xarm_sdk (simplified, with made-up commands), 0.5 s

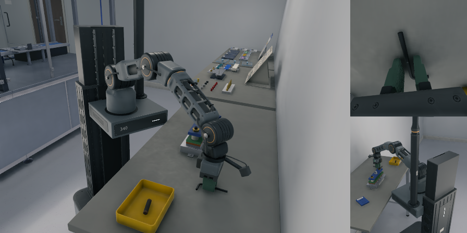R 671 8 13, 1 0 -100, 51 -86 0, 20. Base. Camera 1076 -477 520, -71 57 -41, 60 79 6
arm.set_servo_cartesian([670.6, 8.1, 12.9, 179.9, -0.3, 30.7])
arm.set_gripper_position(184)
base.move(0.0, 0.0, 0.0)

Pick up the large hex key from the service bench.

arm.set_servo_cartesian([670.7, 8.1, 13.1, 179.8, -0.3, 30.7])
arm.set_gripper_position(4)
